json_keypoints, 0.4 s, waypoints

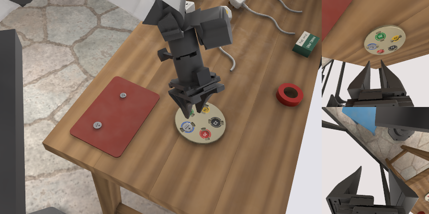R 288 -418 959, 2 0 -100, -1 100 0, 75. L 546 59 868, 19 -57 -80, 96 27 3, 30. Camera 337 -310 1447, 20 55 -81, 96 -26 6
{"right": {"points": [285.9, -418.3, 1079.0, 288.2, -465.5, 959.0, 287.3, -370.5, 959.1]}, "left": {"points": [524.1, 127.6, 963.9, 570.4, 65.5, 868.9, 522.6, 52.0, 867.4]}}

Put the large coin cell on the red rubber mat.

{"right": {"points": [285.8, -418.4, 1079.0, 288.1, -465.6, 959.0, 287.3, -370.6, 959.1]}, "left": {"points": [510.0, 132.8, 921.3, 549.1, 74.3, 821.0, 501.5, 60.3, 822.8]}}
